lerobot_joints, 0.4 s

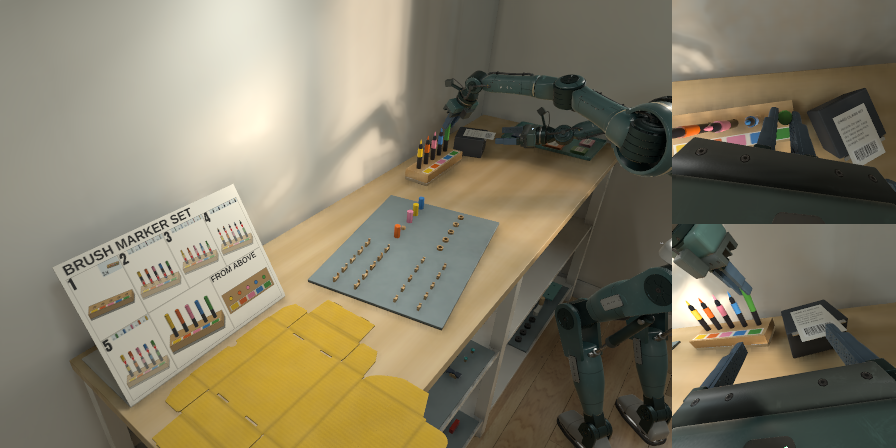R joints 79 -9 -114 47 -45 -16 -34, 654 209 107, 67 72 -18, 73 -68 0, 110. L joints 96 -6 107 42 -96 -55 157, 716 401 147, 48 14 -87, 27 -96 0, 17. Torso joints 352. Base. Camera -836 1264 795, 82 -23 -53, -27 -96 0
{"right_j1.pos": 79.3, "right_j2.pos": -9.4, "right_j3.pos": -114.4, "right_j4.pos": 46.7, "right_j5.pos": -45.0, "right_j6.pos": -16.2, "right_j7.pos": -34.3, "right_grip.pos": 100, "left_j1.pos": 96.4, "left_j2.pos": -5.7, "left_j3.pos": 107.5, "left_j4.pos": 42.3, "left_j5.pos": -95.7, "left_j6.pos": -55.4, "left_j7.pos": 156.9, "left_grip.pos": 15, "t1.pos": 351.8, "forward.pos": 0.0, "left.pos": 0.0, "turn_left.pos": 0.0}

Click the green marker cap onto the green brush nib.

{"right_j1.pos": 79.4, "right_j2.pos": -9.4, "right_j3.pos": -114.4, "right_j4.pos": 46.7, "right_j5.pos": -44.9, "right_j6.pos": -16.2, "right_j7.pos": -34.3, "right_grip.pos": 100, "left_j1.pos": 96.8, "left_j2.pos": -5.6, "left_j3.pos": 107.2, "left_j4.pos": 42.1, "left_j5.pos": -95.7, "left_j6.pos": -56.0, "left_j7.pos": 157.1, "left_grip.pos": 0, "t1.pos": 352.1, "forward.pos": 0.0, "left.pos": 0.0, "turn_left.pos": 0.0}
